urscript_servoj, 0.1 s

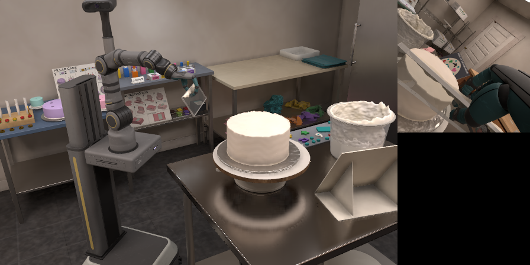R joints 11 -14 -5 100 25 40 -31, 491 -54 389, 37 3 -93, 93 6 37, 0, tips 10 26 105, 18 38 100, 3 40 101. Torso joints 563. Base. Camera 1109 -1397 895, -37 83 -42, 92 39 -4
servoj([0.1900, -0.2441, -0.0826, 1.7395, 0.4412, 0.7020, -0.5377])
rq_move(253)
set_thumb([0.010, 0.026, 0.105])
set_index([0.018, 0.038, 0.100])
set_middle([0.003, 0.040, 0.101])
set_torso([0.563])
set_base([0.000, 0.000, 0.0000])

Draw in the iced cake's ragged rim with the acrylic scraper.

servoj([0.1903, -0.2417, -0.0818, 1.7371, 0.4399, 0.7017, -0.5363])
rq_move(255)
set_thumb([0.011, 0.041, 0.101])
set_index([0.016, 0.030, 0.096])
set_middle([0.004, 0.035, 0.098])
set_base([0.004, 0.053, -0.1270])
